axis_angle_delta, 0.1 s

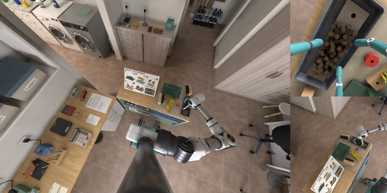R 489 -345 53, 1 3 -100, -1 100 3, 75, tips 0 -44 199, 37 23 200, -37 23 200. Base. Camera 28 8 1185, 34 13 -93, 34 -94 -1

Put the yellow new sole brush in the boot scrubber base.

position: 0.0 0.0 0.0; gripper: 7.5; thumb: 0.0 -0.2 0.0; index: -0.1 -0.2 -0.1; middle: 0.1 -0.2 -0.1
base: 0.0 0.0 0.0
